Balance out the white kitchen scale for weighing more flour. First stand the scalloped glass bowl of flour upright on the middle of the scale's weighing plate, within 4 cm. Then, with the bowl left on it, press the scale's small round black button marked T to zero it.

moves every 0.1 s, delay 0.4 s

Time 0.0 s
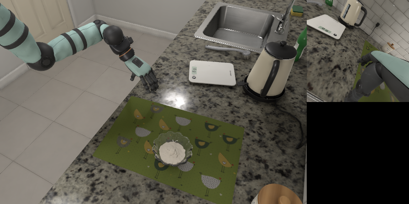C547 R487664435500600500589500455096t515488623i526605624m505606625r484606622l460602603e401613414

hold
R500500497500500499500t500503501i500497501m500496500r500496500l501497501
R500499492499499498500t500507501i499493501m500493500r501493500l501495503
R500498483498498496500t500510501i499490501m500490500r501490500l501493503
R500496475498498493500t500511500i499490500m500490500r501490500l501494503
R499496464497497491500t500510500i499491500m500489500r501490500l501495502
R500495457496496489500t500510500i499490500m500489500r501490500l501494502
R501494451495496487500t500511500i499490500m500489500r501490500l502492502
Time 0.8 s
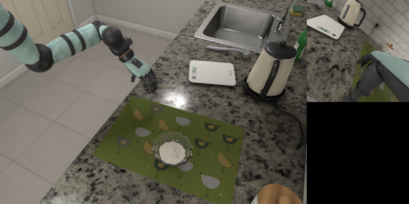C547 R488663433502600499590498456092t515493624i525599626m505601625r484601622l461598605e400614412

R500494449495496486500t500511500i499490500m500489500r501489500l502491501
R500494449495496486500t500511500i499490500m500489500r501489500l502490501
R500494450495495486500t500510500i499490500m500489500r501489500l502491500
R501495451496495487500t500509500i499495500m500495500r500495500l502490500
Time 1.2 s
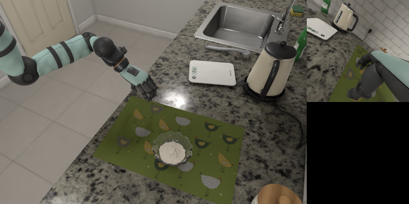C547 R488661416517598494590482461065t515506624i524586626m505587625r486587622l463590608e390618400

R500496451496496487500t500502500i500495500m500496500r500495500l501496500
R500495454496496487500t500503500l501495500
R500496457496496488500t500506499i500494499m500497500r500498500
R501497462496497489500t499500500i500499500m500499500l500499500
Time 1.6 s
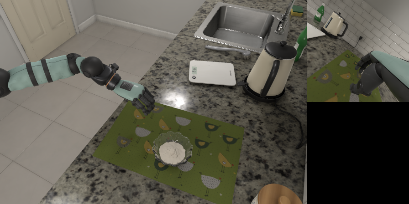C547 R489658394536593489587462469039t515520624i523574626m505573625r487573622l466577609e372619387

R501498466497497490500t499500500l500499500
R500499472498497492500t500498500
R501499477498498494500
R502501485498499496500
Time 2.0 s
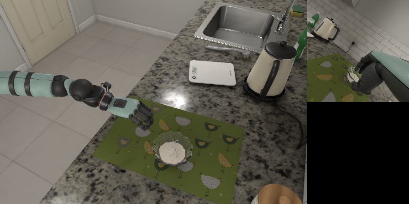C547 R490656374553584486581446477029t515525624i522569625m505570625r487570622l467571609e359618389

R503504493
R503504498
R502502499
hold
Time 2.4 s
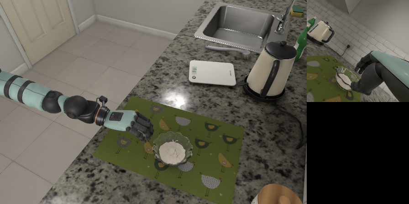C547 R491655362562577485575436482032t515523624i523570626m505570625r487570622l467571609e360618395

hold
hold
R502503499
R504508499
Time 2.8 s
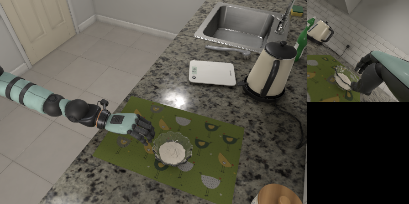C547 R492656361562577485575436483032t515523624i523570626m505570625r487570622l467571609e362618395

R508514498
R510519498
R511520498
R510519498
R508515498
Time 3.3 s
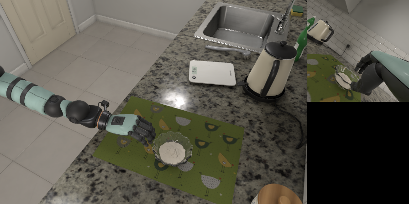C547 R493658361563577485575436483032t515523624i523570626m505570625r487570622l467571609e363618394

R506512498
R504508499
R503505500
R501503500
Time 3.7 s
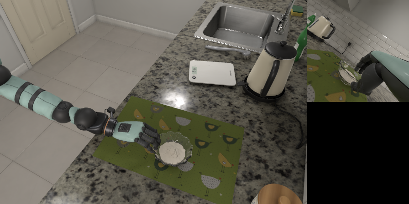C547 R497666360563577485574436482032t515523624i523570626m505570625r487570622l467571609e369619392

hold
hold
hold
Rt500503501i500495500m500496500r500496500l501497500
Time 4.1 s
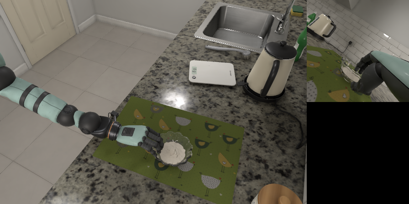C547 R499670359562577485575436482032t515523624i523570626m505570625r487570622l467571609e372619391

Rt500504501i499493500m500495500r500495500l501495500
Rt500505500i499493500m500495500r500495500l501495500
Rt500506500i499493500m500495500r500495500l501495500
Rt500506500i499493500m500495500r500495500l501495500
Rt500505500i499493500m500495500r500494500l501495500
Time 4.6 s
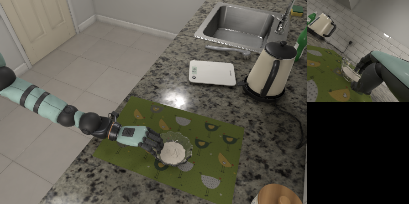C547 R499671359562577485575436482028t515524625i522567626m505568625r487568622l467569609e373619391

Rt500506500i499493500m500495500r500494500l501495500
Rt500506500i499493499m500495500r501494500l501495500
R500500500t500506500m500495500r500500499l501495500
Rt500501499m500494499r500501499l501495500
